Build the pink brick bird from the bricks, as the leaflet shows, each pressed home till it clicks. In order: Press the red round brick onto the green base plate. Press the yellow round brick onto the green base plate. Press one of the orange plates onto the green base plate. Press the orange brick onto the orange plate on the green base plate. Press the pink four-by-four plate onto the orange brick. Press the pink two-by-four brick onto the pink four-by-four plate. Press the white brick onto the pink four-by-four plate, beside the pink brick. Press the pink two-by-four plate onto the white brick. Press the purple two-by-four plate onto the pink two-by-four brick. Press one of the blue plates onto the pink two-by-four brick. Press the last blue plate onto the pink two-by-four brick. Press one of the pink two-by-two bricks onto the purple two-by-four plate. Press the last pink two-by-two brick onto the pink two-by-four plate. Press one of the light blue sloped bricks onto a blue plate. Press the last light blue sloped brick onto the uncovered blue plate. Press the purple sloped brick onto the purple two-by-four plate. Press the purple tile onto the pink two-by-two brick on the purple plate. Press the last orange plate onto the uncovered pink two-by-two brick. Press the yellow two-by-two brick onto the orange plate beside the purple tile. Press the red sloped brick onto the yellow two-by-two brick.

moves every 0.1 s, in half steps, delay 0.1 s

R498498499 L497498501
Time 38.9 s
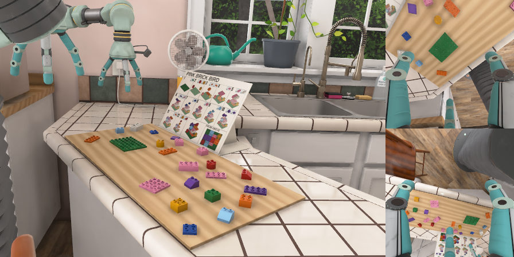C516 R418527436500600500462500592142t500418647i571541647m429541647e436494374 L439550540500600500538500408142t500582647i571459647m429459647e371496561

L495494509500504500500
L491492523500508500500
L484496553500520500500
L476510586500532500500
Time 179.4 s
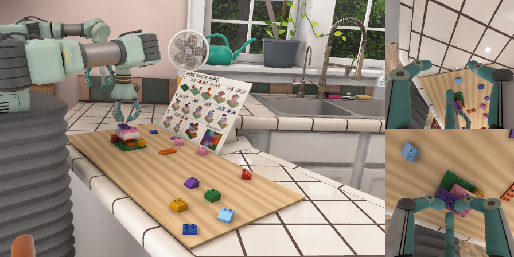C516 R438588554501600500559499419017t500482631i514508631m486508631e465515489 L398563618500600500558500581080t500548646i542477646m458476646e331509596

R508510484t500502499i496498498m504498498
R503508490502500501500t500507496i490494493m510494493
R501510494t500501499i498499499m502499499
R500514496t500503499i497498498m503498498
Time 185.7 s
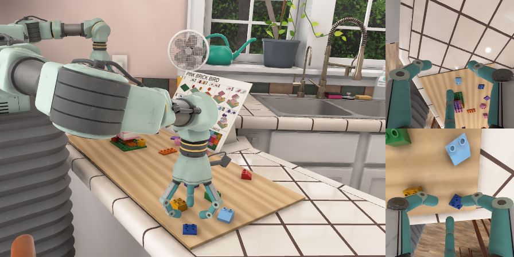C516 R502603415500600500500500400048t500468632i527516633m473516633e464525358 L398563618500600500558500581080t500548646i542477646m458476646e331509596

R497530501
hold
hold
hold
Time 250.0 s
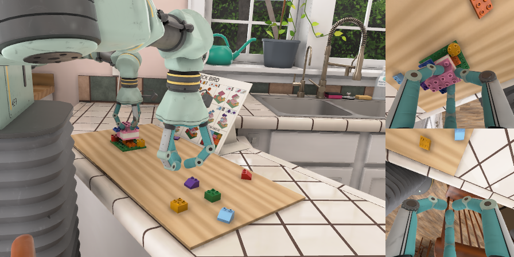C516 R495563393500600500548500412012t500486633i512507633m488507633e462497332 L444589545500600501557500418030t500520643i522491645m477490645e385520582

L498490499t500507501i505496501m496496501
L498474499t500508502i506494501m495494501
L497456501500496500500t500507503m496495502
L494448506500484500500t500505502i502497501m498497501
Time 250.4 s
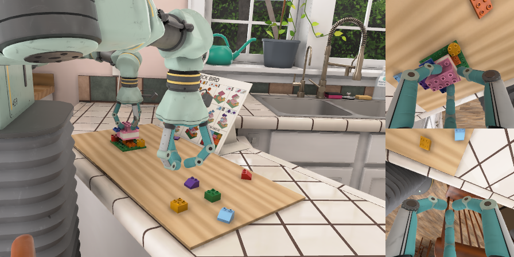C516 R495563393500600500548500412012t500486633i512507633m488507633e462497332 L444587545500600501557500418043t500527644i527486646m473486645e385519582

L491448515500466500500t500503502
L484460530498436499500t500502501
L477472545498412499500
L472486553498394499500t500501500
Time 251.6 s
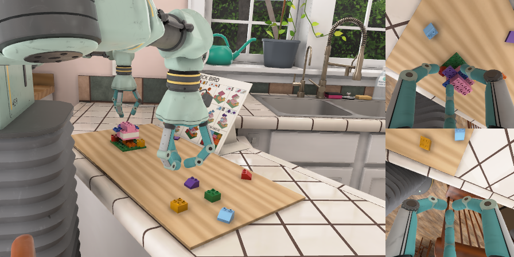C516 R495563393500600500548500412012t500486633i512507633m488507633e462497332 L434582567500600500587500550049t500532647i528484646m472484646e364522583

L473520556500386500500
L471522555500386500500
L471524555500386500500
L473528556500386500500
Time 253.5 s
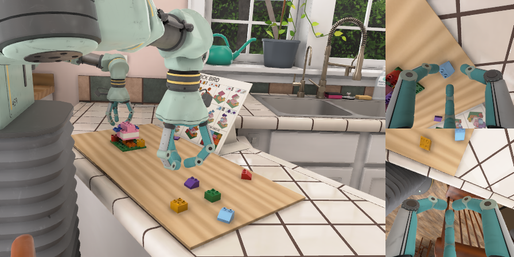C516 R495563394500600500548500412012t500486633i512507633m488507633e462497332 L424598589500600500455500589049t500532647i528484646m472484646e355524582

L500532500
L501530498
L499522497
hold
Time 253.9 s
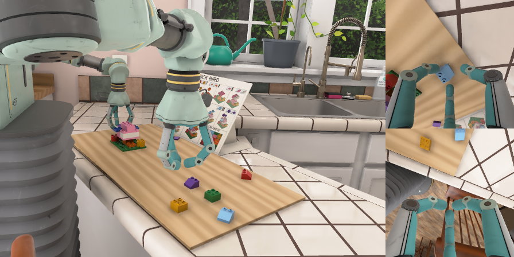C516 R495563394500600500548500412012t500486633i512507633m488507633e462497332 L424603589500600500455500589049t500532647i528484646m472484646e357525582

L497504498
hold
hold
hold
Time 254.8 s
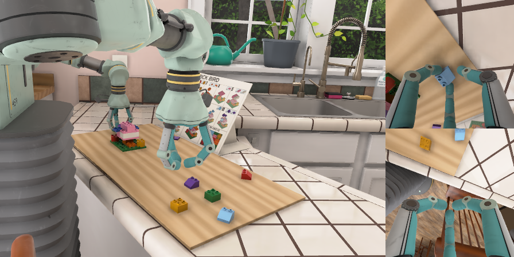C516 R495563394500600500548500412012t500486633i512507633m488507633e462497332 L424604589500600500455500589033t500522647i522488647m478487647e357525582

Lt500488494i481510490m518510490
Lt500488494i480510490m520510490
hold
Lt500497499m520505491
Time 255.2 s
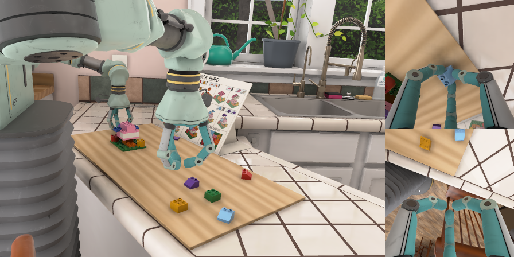C516 R495563394500600500548500412012t500486633i512507633m488507633e462497332 L424604589500600500455500589021t500511640i521495645m479494644e357525582

Lt500499500
Lt500500501i480504491m520504491
Li480503491
Lm519503492
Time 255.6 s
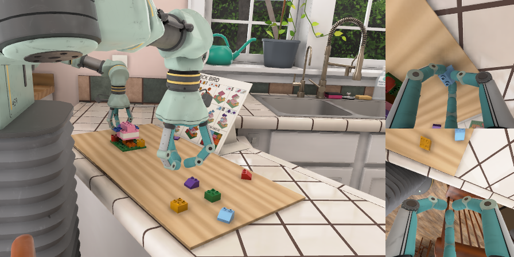C516 R495563394500600500548500412012t500486633i512507633m488507633e462497332 L424604589500600500455500589020t500511640i521495644m479495644e357525582

Lt500501500
Lt500501501i481502492m518502493
Lt500502501i482501492
Lt500501501
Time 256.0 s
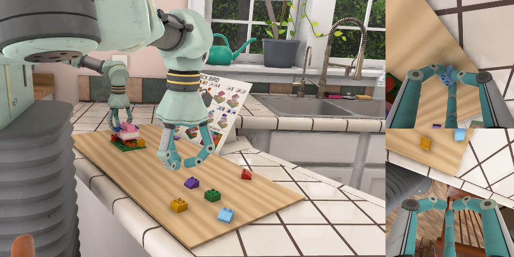C516 R495563394500600500548500412012t500486633i512507633m488507633e462497332 L424604589500600500455500589021t500511641i521495644m479494644e357525582

L499490497500506500500
L500478493498518499500i482501493m518502493
L500464484498544499500m518501493
L502456473500574500500
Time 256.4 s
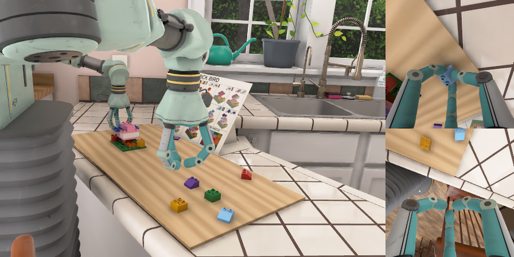C516 R495563394500600500548500412012t500486633i512507633m488507633e462497332 L424603589500600500459500591021t500512641i520494645m478494645e356525582

L505454465500598500500
L505456461500614500500
L505460461500618500500t500501500i483501493
L505464461500622500500
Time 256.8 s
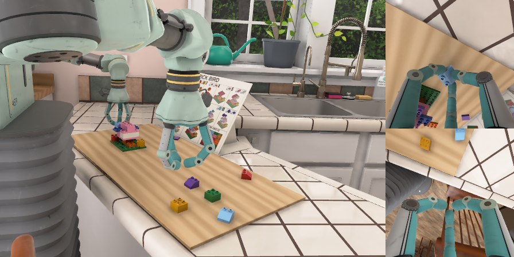C516 R495563393500600500548500412012t500486633i512507633m488507633e462497332 L425596584500600500511500599021t500512641i521494645m479494645e356524582

L506466459500622500500
L506468459498622499500t500499500i482502492
L506470459498622499500t500498499i482504492m518504492
L504472458498622499500t500497499
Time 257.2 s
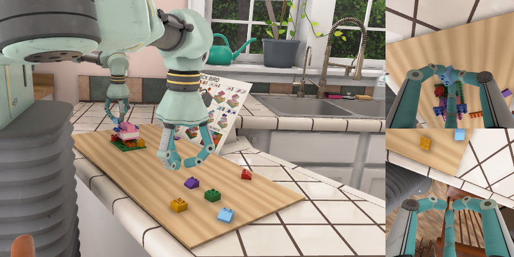C516 R495563393500600500548500412012t500486633i512507633m488507633e462497332 L426591578500600499571501570022t500513641i521494645m479494645e356523582

L504472458499622497500t500498499
L504474458501622498500
L506474459501622498500t500501500
L506476459500624500500
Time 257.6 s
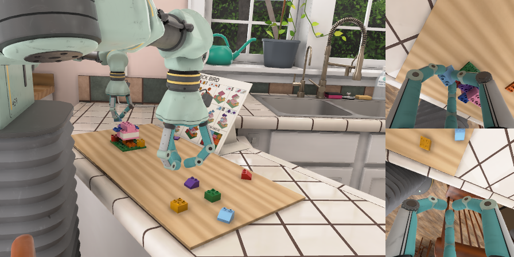C516 R495563393500600500548500412012t500486633i512507633m488507633e462497332 L427587571500600499600500510021t500511641i521495645m479494645e358523582

L506476459498624499500m517503493
L504478458498624499500t500499500i482503492m518503492
L504478458499622497500i481503492m519504492
L504480458501622498500i481504491
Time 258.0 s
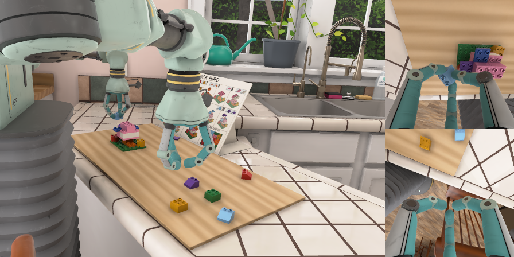C516 R495563393500600500548500412012t500486633i512507633m488507633e462497332 L428584565500600499583499444021t500512641i521495645m479494644e360523583

L506480459501622498500
L506482459501624498500i481503492m519503492
L506484459499624497500i482502492m518503492
Re502502504 L506486459499624497500e527494502
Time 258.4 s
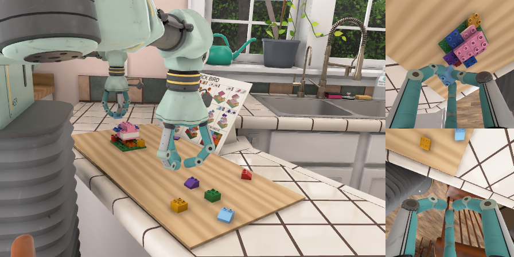C516 R495563393500600500548500412012t500486633i512507633m488507633e462497332 L430581558500600499528499404021t500512641i521495645m479494644e364523583

L504488458499624497500t500501500m518502493
L504488458501624498500i482502493
L503494460501622498500
L504500463501614498500t500499500i482502492
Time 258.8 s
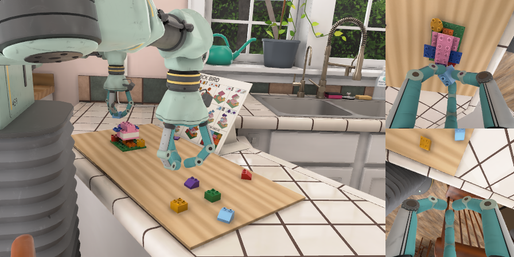C516 R495563393500600500548500412012t500486633i512507633m488507633e462498332 L431579552501600498460499408021t500512641i521495645m479494645e367522583

L503506469500594500500i481503492m519503492
L503512476500568500500t500498499i480503491m520503491
L500514484500542500500
Lt500499500i481502492m519503492
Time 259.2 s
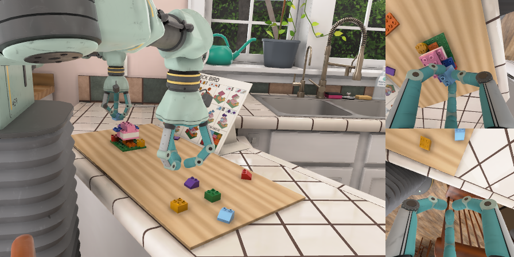C516 R495563393500600500548500412012t500486633i512507633m488507633e462498332 L431581547500600498421499439021t500512641i521495645m479494644e370523583

hold
L498498499t500500501
Lt500501500m519502492
Lm518502492
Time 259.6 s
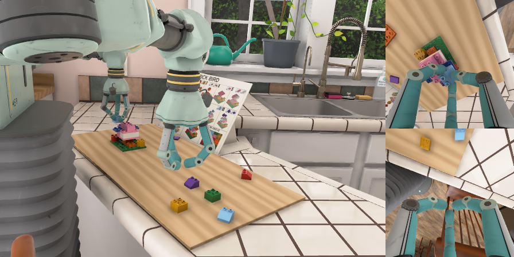C516 R495563393500600500548500412012t500486633i512507633m488507633e462498332 L431582547500600498417499444021t500511641i521495645m479494644e371523583

Lt500501500i482501493m517501493
hold
Li481502492m519502492
Lt500499500
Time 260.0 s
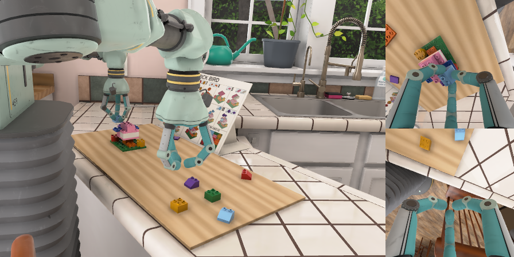C516 R495563393500600500548500412012t500486633i512507633m488507633e462498332 L432582547500600498417499444021t500512641i521494645m479494644e371523583

hold
Li480502492
hold
Li481502492
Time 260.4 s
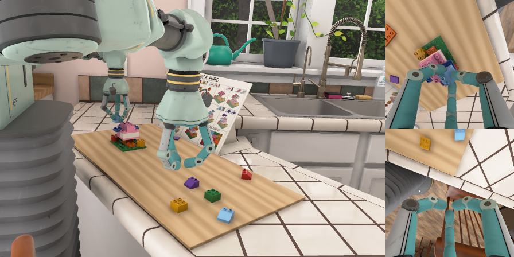C516 R495563393500600500548500412012t500486633i512507633m488507633e462498332 L432582547500600498417499444021t500512641i521494645m479494644e371523583

Lt500501500
Li482501493m518501493
Lt500501501
Li481501492
Lt500498499i482504492m518504492
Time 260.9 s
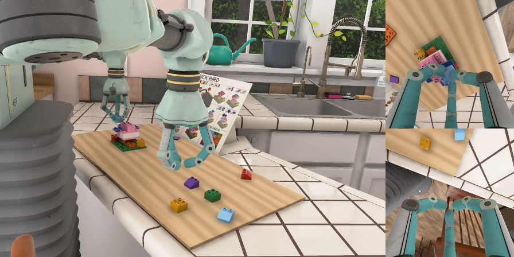C516 R495563393500600500548500412012t500486633i512507633m488507633e462498332 L432582547500600498417499444022t500513642i521494645m479494645e371523583

hold
Lt500499499i483504493m517504493
Li483503493m517503493
hold
L498498499501500498500
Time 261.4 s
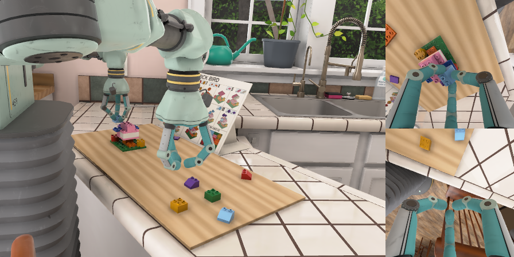C516 R495563393500600500548500412012t500486633i512507633m488507633e462498332 L432582547500600498417499444021t500512641i521495645m479494644e371523583

L498508499503500495500i482503492
L497518498507500492500
L497526498m518503492
L497530498503498495500
L498524499
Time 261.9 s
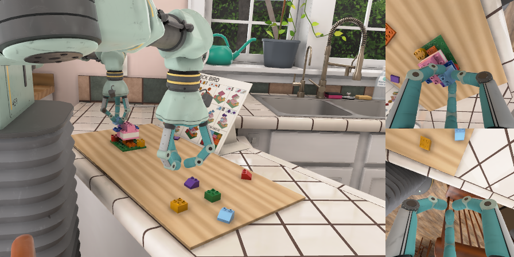C516 R495563393500600500548500412012t500486633i512507633m488507633e462498332 L432585547503600501417503444021t500512641i521495645m479494644e370524583

L500516500
L500506500500500500500
L500502500
Li481503492
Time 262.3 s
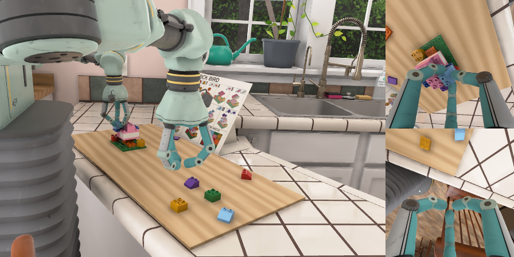C516 R495563393500600500548500412012t500486633i512507633m488507633e462498332 L432588547504600501418504443021t500512641i521495645m479494644e370524583

L498500499
Lm519503492
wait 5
L500504500
L500508500499500502500i481502491
L502514501
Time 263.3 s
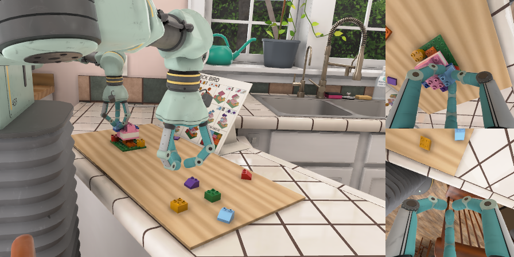C516 R495563393500600500548500412012t500486633i512507633m488507633e462498332 L432588547504600501418504443021t500512641i521495644m479494644e370524583

L502516501i480502491
L503516502t500499500m521503491
hold
hold
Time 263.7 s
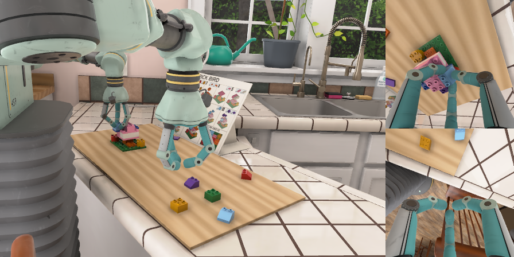C516 R495563393500600500548500412012t500486633i512507633m488507633e462498332 L432589547503600501418503443021t500512640i520495644m479495644e370525583

hold
L498504499t500499500i490502496m510502496
L493498496t500500501i499500500m501500500
L490498494t500502500i501499500m499499500
L488496493t500503500i502498500m498498500
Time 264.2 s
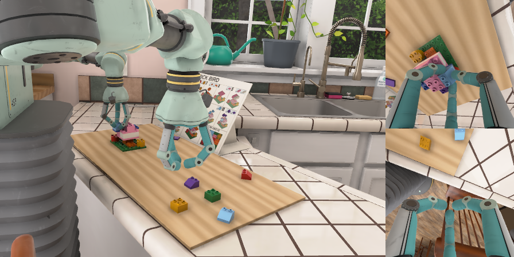C516 R496563393500600500548500412012t500486633i512507633m488507633e462498332 L432589547503600501418503443023t500512641i522494644m477494644e370525583

L488494493t500505500i503498500m497498500
L490486494
L493468496
L498448499t500507503i501496501m500497501
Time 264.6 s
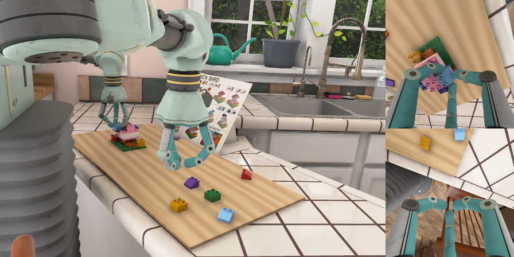C516 R495563393500600500548500412012t500486633i512507633m488507633e462498332 L430588546503600501418503443030t500517641i524493644m475492644e369524583

L506446501t500510505i501495502m500495502
L510454506t500510505i501494502m500494502
L510472506t500507503i501496501m499496501
Lt500504501
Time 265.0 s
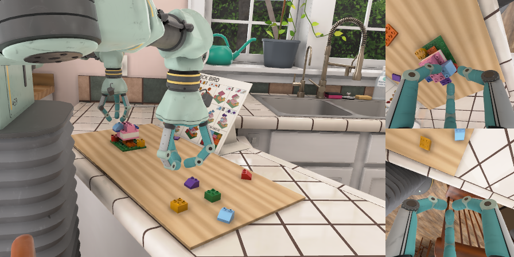C516 R495563393500600500548500412012t500486633i512507633m488507633e462498332 L431581547503600501418503443041t500528646i525487646m475487646e370523583

Li501498500m499499500
Lm500499500
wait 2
B500496498
B501484494
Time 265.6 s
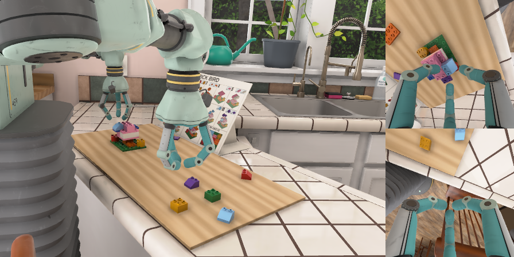C516 R495563393500600500548500412012t500486633i512507633m488507633e462498331 L432580547503600501418503443044t500530646i526485646m474485646e370523583

B502467488
Lt500501500 B502453483
B502447481
B502449482
